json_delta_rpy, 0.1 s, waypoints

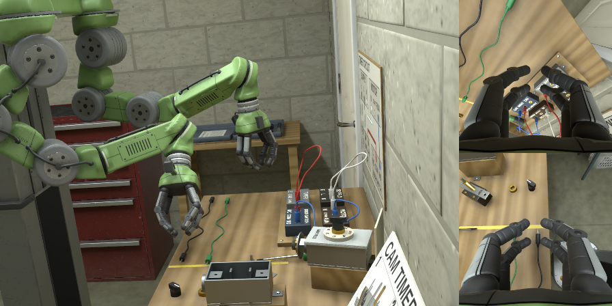R 343 -186 80, 6 -65 -76, -100 -2 -6, 17, tips 18 -16 146, 18 16 147, -18 17 146, -18 -16 147. L 513 119 135, 11 -3 -99, 78 62 6, 17, tips 18 16 146, 18 -16 146, -18 -17 147, -18 17 146. Base. Camera 649 -1298 544, -15 96 -25, 99 12 -10

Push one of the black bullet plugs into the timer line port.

{"right": {"position": {"x": -1.3, "y": 9.9, "z": -25.0}, "rotation": {"roll": -16.3, "pitch": -0.4, "yaw": -0.2}, "thumb": {"thumb_x": 0.0, "thumb_y": -0.1, "thumb_z": 0.0}, "index": {"index_x": 0.0, "index_y": 0.1, "index_z": 0.0}, "middle": {"middle_x": 0.0, "middle_y": 0.1, "middle_z": 0.4}, "ring": {"ring_x": 0.0, "ring_y": -0.3, "ring_z": -0.1}}, "left": {"position": {"x": -75.7, "y": 40.8, "z": -10.0}, "rotation": {"roll": 5.3, "pitch": 4.7, "yaw": -16.6}, "thumb": {"thumb_x": 0.0, "thumb_y": -0.8, "thumb_z": -0.1}, "index": {"index_x": 0.0, "index_y": 0.9, "index_z": 0.3}, "middle": {"middle_x": 0.0, "middle_y": 0.3, "middle_z": -0.1}, "ring": {"ring_x": 0.0, "ring_y": 1.1, "ring_z": 0.0}}, "base": {"forward": 0.3, "left": 0.5, "turn_left": 0.0}}
